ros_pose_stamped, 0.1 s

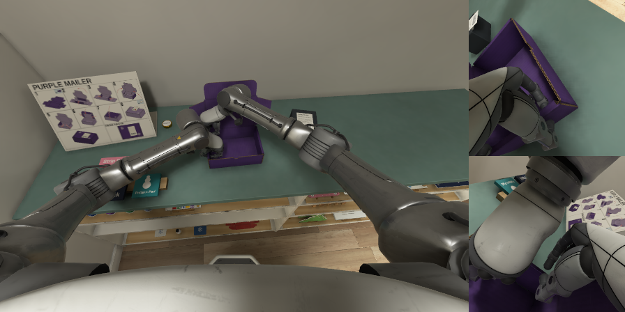R 662 112 95, 8 9 -99, -13 99 8, 1, tips 18 38 123, 19 64 124, 7 47 80, -11 43 71. L 586 110 37, 10 31 -95, -16 94 29, 2, tips 17 -35 121, 21 -57 121, 7 -50 68, -11 -46 60. Base. Head 0 55. Camera 127 2 703, 57 0 -82, 0 -100 0
right_pose: {position: {x: 0.6623, y: 0.1115, z: 0.0946}, orientation: {x: -0.061, y: 0.996, z: 0.045, w: 0.042}}
right_gripper: {position: 0.0009}
right_thumb: {thumb_x: 0.0176, thumb_y: 0.0382, thumb_z: 0.1226}
right_index: {index_x: 0.0188, index_y: 0.0636, index_z: 0.1240}
right_middle: {middle_x: 0.0068, middle_y: 0.0470, middle_z: 0.0802}
right_ring: {ring_x: -0.0107, ring_y: 0.0434, ring_z: 0.0713}
left_pose: {position: {x: 0.5860, y: 0.1103, z: 0.0373}, orientation: {x: -0.070, y: 0.984, z: 0.152, w: 0.061}}
left_gripper: {position: 0.0021}
left_thumb: {thumb_x: 0.0173, thumb_y: -0.0353, thumb_z: 0.1208}
left_index: {index_x: 0.0215, index_y: -0.0574, index_z: 0.1210}
left_middle: {middle_x: 0.0070, middle_y: -0.0497, middle_z: 0.0679}
left_ring: {ring_x: -0.0106, ring_y: -0.0464, ring_z: 0.0604}
base: {forward: 0.0000, left: 0.0000, turn_left: 0.000}
head: {pan: 0.000, tilt: 0.963}

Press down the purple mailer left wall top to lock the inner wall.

right_pose: {position: {x: 0.6627, y: 0.1127, z: 0.0844}, orientation: {x: -0.061, y: 0.996, z: 0.046, w: 0.042}}
right_gripper: {position: 0.0000}
right_thumb: {thumb_x: 0.0186, thumb_y: 0.0442, thumb_z: 0.1226}
right_index: {index_x: 0.0198, index_y: 0.0586, index_z: 0.1240}
right_middle: {middle_x: 0.0067, middle_y: 0.0467, middle_z: 0.0799}
right_ring: {ring_x: -0.0107, ring_y: 0.0433, ring_z: 0.0714}
left_pose: {position: {x: 0.5855, y: 0.1112, z: 0.0322}, orientation: {x: -0.070, y: 0.984, z: 0.153, w: 0.058}}
left_gripper: {position: 0.0000}
left_thumb: {thumb_x: 0.0213, thumb_y: -0.0561, thumb_z: 0.1129}
left_index: {index_x: 0.0220, index_y: -0.0482, index_z: 0.1168}
left_middle: {middle_x: 0.0070, middle_y: -0.0487, middle_z: 0.0676}
left_ring: {ring_x: -0.0106, ring_y: -0.0466, ring_z: 0.0611}
base: {forward: 0.0000, left: -0.0001, turn_left: 0.000}
